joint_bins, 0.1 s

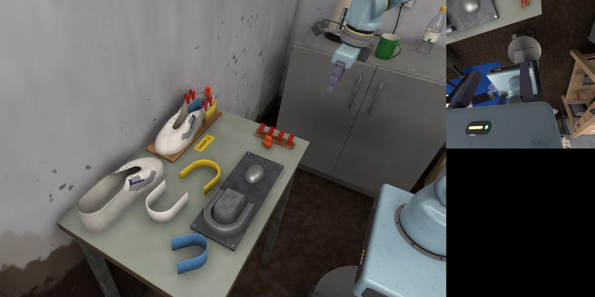R joints 16 -1 -5 120 -13 67 141, 391 -109 277, 9 4 -100, -4 -100 -5, 72. Torso joints 456. Camera 322 631 638, 33 -66 -67, -87 -49 5

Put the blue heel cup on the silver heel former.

121 127 135 134 136 111 134 255 128
